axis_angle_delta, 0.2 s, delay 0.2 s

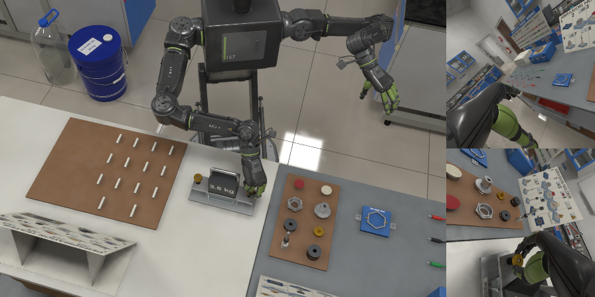R 593 -39 102, 10 -25 -96, 92 38 0, 20, tips 15 30 124, 24 65 125, 6 66 125, -10 40 60, -21 40 54. L 400 421 270, 22 13 -97, -83 -49 -26, 96, tips 15 12 123, 21 -106 124, 4 -106 125, -13 -107 122, -28 -104 102. Base. Camera 1348 -259 1510, -55 9 -83, 13 99 2

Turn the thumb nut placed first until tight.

right position: 0.0 0.1 0.0; rotation: -0.03 0.00 -1.00 7.3; gripper: 0.5; thumb: 0.5 3.8 -1.9; index: -0.3 -2.2 -0.8; middle: -0.1 -1.9 -0.8; ring: 0.0 0.1 -0.3; little: 0.0 0.0 -0.2
left position: 0.0 0.0 0.0
base: 0.0 0.0 0.0
